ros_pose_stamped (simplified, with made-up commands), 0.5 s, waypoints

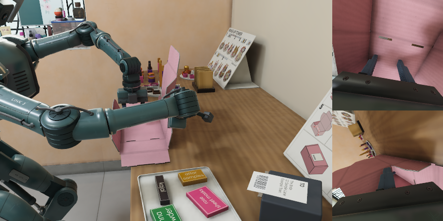R 596 -215 905, 3 88 -47, -20 -45 -87, 0. L 493 -9 815, 1 0 -100, 100 -9 1, 55. Base. Camera 395 -1077 1259, 19 91 -36, 98 -22 -3
right_pose: {position: {x: 0.5960, y: -0.2145, z: 0.9049}, orientation: {x: -0.851, y: 0.093, z: 0.041, w: 0.516}}
right_gripper: {position: 0.0000}
left_pose: {position: {x: 0.4930, y: -0.0094, z: 0.8149}, orientation: {x: 0.739, y: 0.673, z: 0.004, w: 0.003}}
left_gripper: {position: 0.0553}
base: {forward: 0.0000, left: 0.0000, turn_left: 0.000}

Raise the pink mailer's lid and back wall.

right_pose: {position: {x: 0.5574, y: -0.2104, z: 0.9082}, orientation: {x: -0.856, y: 0.100, z: 0.106, w: 0.496}}
left_pose: {position: {x: 0.4915, y: -0.0089, z: 0.8010}, orientation: {x: 0.743, y: 0.670, z: -0.002, w: -0.005}}
base: {forward: -0.0001, left: 0.0000, turn_left: 0.000}
